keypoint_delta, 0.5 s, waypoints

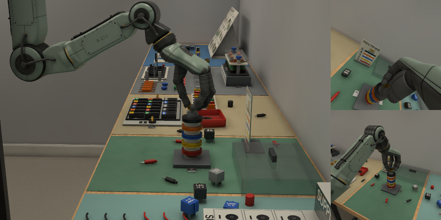R 72 349 1238, 0 100 0, 97 0 -25, 11, tips 21 42 148, 28 67 148, 5 77 150, -17 68 146. Camera 515, 0 29 96, 100 0 0

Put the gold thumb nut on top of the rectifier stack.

R500500499480500504516500495t499488500i500515501m499509499r500512500
